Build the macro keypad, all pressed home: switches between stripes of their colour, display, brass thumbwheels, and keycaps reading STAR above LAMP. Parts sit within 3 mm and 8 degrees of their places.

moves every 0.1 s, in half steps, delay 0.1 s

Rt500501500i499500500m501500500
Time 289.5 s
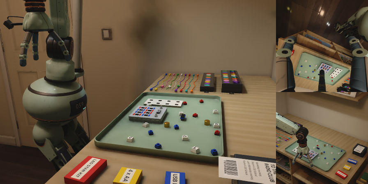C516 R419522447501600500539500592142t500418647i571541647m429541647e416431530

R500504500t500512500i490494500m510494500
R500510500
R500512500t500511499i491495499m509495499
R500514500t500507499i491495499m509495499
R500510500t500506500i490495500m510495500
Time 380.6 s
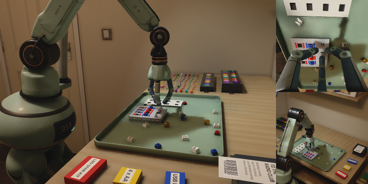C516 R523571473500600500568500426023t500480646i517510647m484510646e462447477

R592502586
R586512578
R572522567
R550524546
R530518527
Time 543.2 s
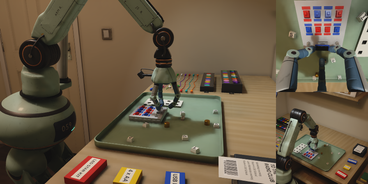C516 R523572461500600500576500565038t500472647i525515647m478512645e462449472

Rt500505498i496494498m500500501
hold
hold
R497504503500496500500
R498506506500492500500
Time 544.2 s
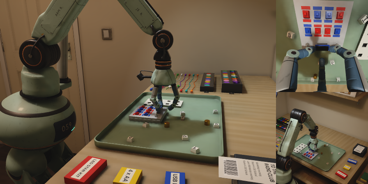C516 R523574461500600500574500567039t500472646i525515647m478513646e463449472

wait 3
R500502500
R500504500
R500506500
R500506500
hold
R498504499
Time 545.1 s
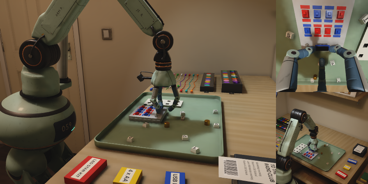C516 R523575461500600500574500567038t500472646i525515647m478513646e464450472

hold
R500500500
Rt500504499i494493497m501500499
hold
hold
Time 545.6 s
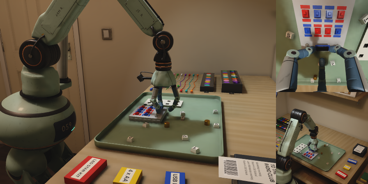C516 R523575461500600500574500567038t500473646i525516647m478513646e464450472

hold
hold
Rt500505499
Rt500506499i494492498m501499500
R500498500498500499500t500507498i493492497m502499499
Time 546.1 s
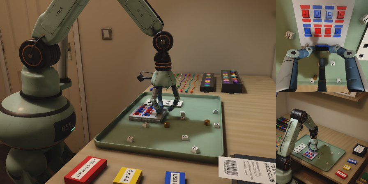C516 R523575461500600500574500567037t500472647i524516647m479512645e464450472

Rt500506498m501499499
R497500500t500504498i496494498m498501500
Rt500504499
hold
hold
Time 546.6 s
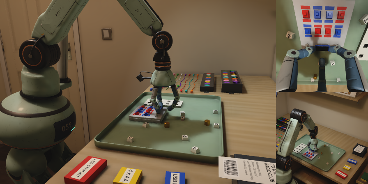C516 R523575461500600500574500567038t500472647i524516647m479513645e463449472

R500502500i495493498
R500504500t500506498i494492498m501499500
R499504502m502498500
R500500500t500507497i492491497m504498499
Rt500508497m503498499
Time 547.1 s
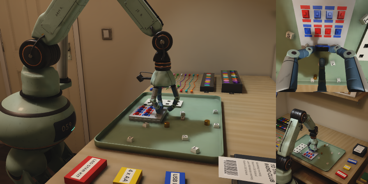C516 R523575461500600500574500567037t500472647i524516647m479512645e464449472

hold
Rt500507498
hold
hold
Rt500506498i494491497m499501500
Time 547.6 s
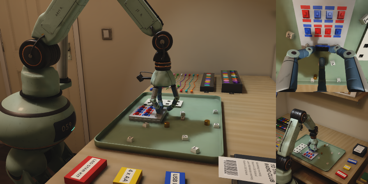C516 R523575461500600500574500567035t500473646i523516647m482510644e464449472

R499500502t500505499i497492498m497502501
R497502503
hold
Rt500506498i495492497
Ri494491497m501499500
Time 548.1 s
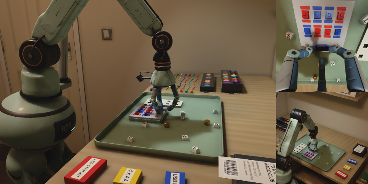C516 R523575462500600500574500567037t500472647i524515647m479512645e463449472

R497502500t500507497i493491496m503498499
Rt500508497i492490496m504498499
R498502499t500509497i491489496m504498498
R500502497t500510497i490488495m504498498
hold
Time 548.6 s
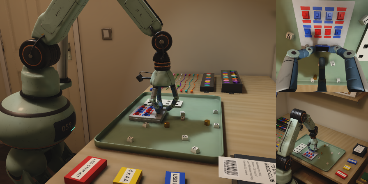C516 R522575462500600500574500567034t500473646i523516647m483510643e463449472

R501502498t500509497
R503502500
hold
R502502501
R500502503
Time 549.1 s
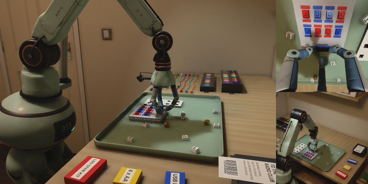C516 R523575461500600500574500567032t500473646i523516647m485509642e464450472

hold
R499500502
hold
R499502502i491487495
R500502500
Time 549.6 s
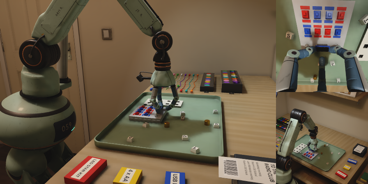C516 R522575462500600500574500567032t500473646i523516647m485509642e464449472

hold
hold
R500502500
hold
hold
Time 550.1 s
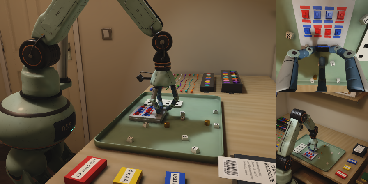C516 R523575462500600500574500567032t500473646i523516646m485509642e464449472

R500500500
R498498499503500500500i492486496
hold
R497498500t500506498i495489497m497502502
Rt500504499i497492498m494503503
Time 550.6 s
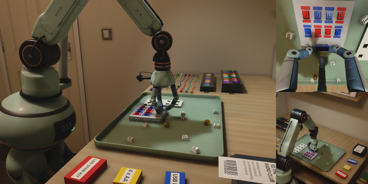C516 R522575461500600501574499567032t500473646i524516647m485509642e463449472

hold
Ri496493498
hold
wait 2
R503498500499500502500
R503498500497502500500
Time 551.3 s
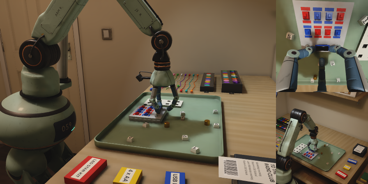C516 R522575462500600501574499567038t500472647i525515647m479512645e463449472

R503500500
R501500498500500500500
hold
R500502500i494494498
hold
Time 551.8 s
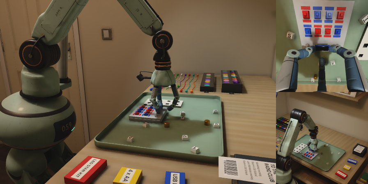C516 R523575461500600500574500567038t500472647i525515647m479512645e463449472

R500502500
R500502500
R500504500
hold
R500504500
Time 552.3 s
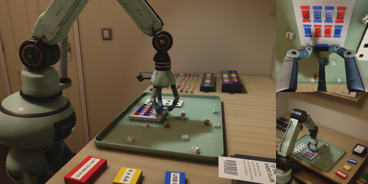C516 R523575461500600500574500567037t500472647i524515647m479512645e464450472

Ri495493498
R500500500t500507498i493492497m502499499
Ri493491497m503499499
hold
hold
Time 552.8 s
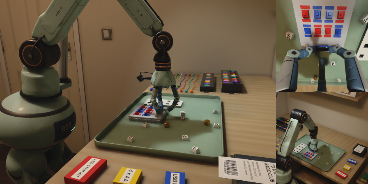C516 R523575461500600500574500567036t500472647i524516647m480511645e464450472

hold
hold
R500498500t500506498i495492497m498501500
R499494502t500505498i496493498m497501501
R499494502
R499496502i496493498
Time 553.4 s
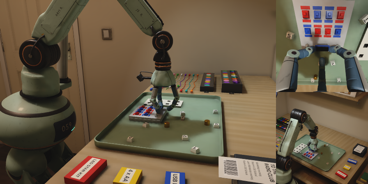C516 R523575461500600500574500567036t500472647i524516647m481511644e463449472

hold
hold
R500502500
R500504500
hold
hold
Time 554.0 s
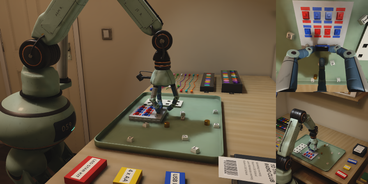C516 R522575462500600500574500567037t500472647i524515647m479512645e463449472

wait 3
R500502500
hold
R500502500
R500502500
R500502500
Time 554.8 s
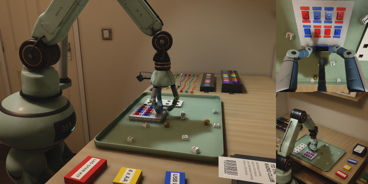C516 R522575462500600500574500567037t500472646i524515647m479512645e463449472

R500504500
hold
R500502500
R500500500t500506498i495492497m501500499
hold
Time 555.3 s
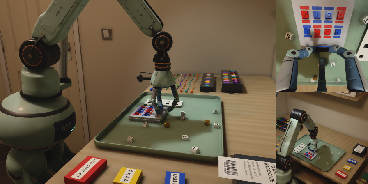C516 R522576462500600500574500567037t500472646i524516647m479512645e464450472

hold
Ri495492498
hold
hold
R500502500t500509497i490489496m504498499
Rt500511496i487487494m507496497
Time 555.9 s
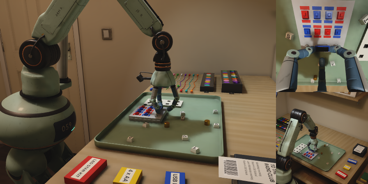C516 R522575462500600500574500567037t500473646i524516647m480512644e464450472

R498504499t500513496i485486493m508495497
Rt500511496i488487494m504497498
Rt500510497i490487495m499500500
R499504502t500510496i489485494m499500500
Rt500512496i487484493m501499500
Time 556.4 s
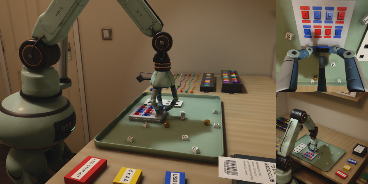C516 R522576462500600500574500567031t500474646i523516647m486508642e464450472

Rt500513495i486483492m504498498
hold
R500504500
R500506500m501500500
hold
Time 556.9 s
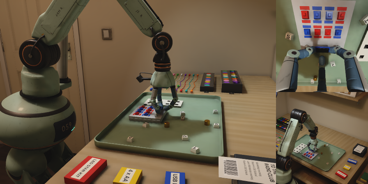C516 R522576462500600500574500567028t500474646i522516646m489506640e464450472

hold
hold
R500498500
R500496500i487482492
R500494500
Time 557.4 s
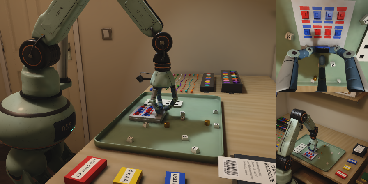C516 R522576462500600500574500567028t500474646i522516646m490506641e464450472

R499494502t500509497i493485495m495502502
R500494500t500506499i497489498m491505504
R500494500t500506498
R500498500t500508497m495503502
R500502500i494491497
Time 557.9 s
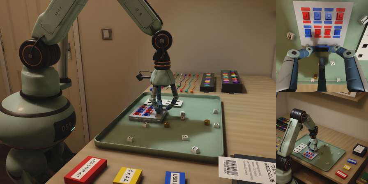C516 R522574462500600500574500567035t500472647i525515647m482510644e463449472

hold
hold
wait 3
R500500500501504498500t500507498i492491496
R498500499501510498500
R498500499500512500500
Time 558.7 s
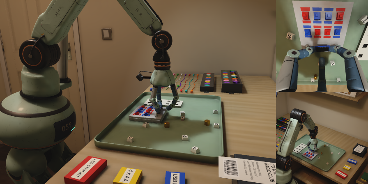C516 R522575462500600500575500566036t500473646i525515647m481511644e463449472

R500502500
R500502500
R498502499
hold
hold
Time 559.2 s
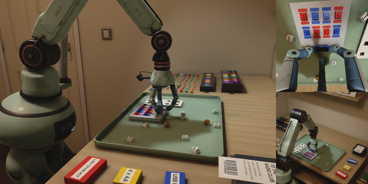C516 R522575461500600500579500562036t500473647i525515647m481511644e463449472

R501500498
R503500500
R502502501
R500502503
R499500502
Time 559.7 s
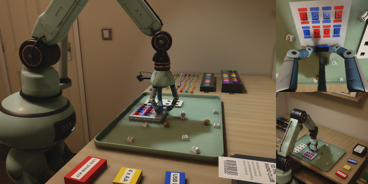C516 R522575461500600500579500562036t500473647i525515647m481511644e463449472

R497500500
hold
R501500498
hold
hold
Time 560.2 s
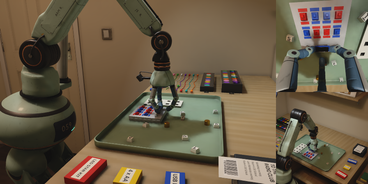C516 R522575461500600500579500562036t500473647i525515647m481511644e463449472

R502502501
hold
R499500502
R500500500i492491496m501499499
Rt500507498i493491497m501500500
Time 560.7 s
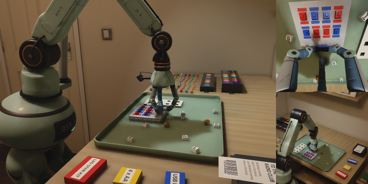C516 R522575462500600500579500562036t500473647i524515647m481511644e463449472

hold
hold
hold
hold
R499498502i494492497m499500500
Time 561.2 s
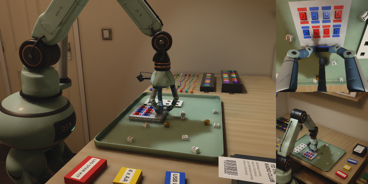C516 R522575461500600500579500562035t500472647i524515647m482511644e463449472

R499496502t500506498i495492498m498501501
R499496502498496496500t500505498i496493498m497501501
R499496502496494492500
R499498502496492489500m498501500
R499498502496492489500
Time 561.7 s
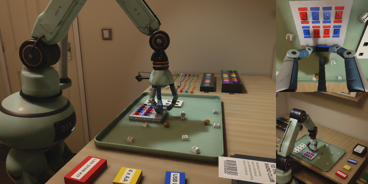C516 R522574462505600498577498564037t500472647i524515647m480512645e462448473

Ri496494498m499501500
R498500499
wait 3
Ri495493498
Ri494492497m501499499
Rt500506498i493492497m502499499
Rt500507498i492491496m503498499
Ri491491496m503498499
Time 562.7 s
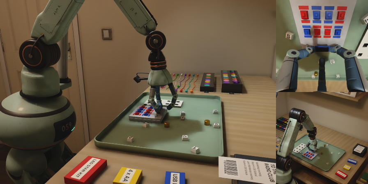C516 R522574462508600497575496566037t500472646i524515647m479512644e460447473

hold
Rt500506498i495493498m499501501
R500502500t500504499i497494499m496502502
hold
R500502500500502500500t500505499
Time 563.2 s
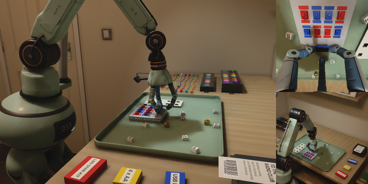C516 R522575462508600497575496566036t500472647i524516647m480511645e460447473

R500502500
R500504500
hold
R498502499500498500500
hold
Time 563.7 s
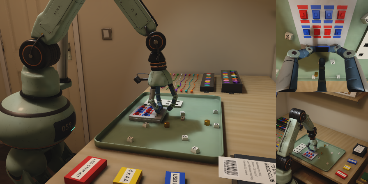C516 R522575462508600497575496566038t500472647i525516647m478512645e461447473

hold
hold
R501502498500502500500t500505498i495492497m501499499
R501502498500504500500t500506498i494492497m502499499
R500502500i493491497m503499499
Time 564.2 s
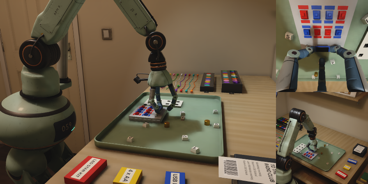C516 R522575462508600497575496566038t500473647i525516647m478512645e461447473

R500502503m501500500
Rt500503499i496493498m499501501
R500502503500498500500t500504499
R500502503500496500500t500505498i495493498m499500500
R499502502t500506498i494492497m501499499
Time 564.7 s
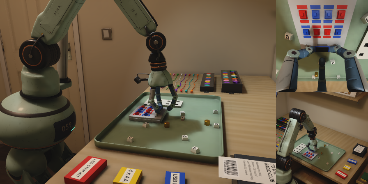C516 R522575462508600497575496566038t500472647i524515647m479512645e461447473

R497502500t500507498i493492497m502499499
Rt500508498i492491497m503499499
R498502499500502500500m503499499
R500502497500504500500
R500504497i493490496
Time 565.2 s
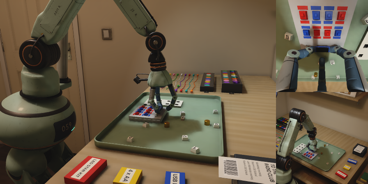C516 R522575462508600497575496566035t500473647i523516647m481511644e461447473

hold
R500502497
R501502498
R500502500500498500500
hold
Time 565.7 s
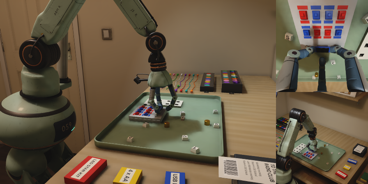C516 R522576462508600497576496565034t500473647i524516647m482511644e461447473

hold
hold
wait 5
Rt500507497i494489497
hold
hold
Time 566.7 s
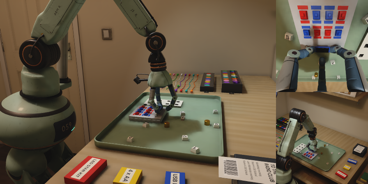C516 R522576462508600497575496566034t500473647i524516646m482511644e461447473

hold
R500502497
hold
R500500497
R501500498500498500500
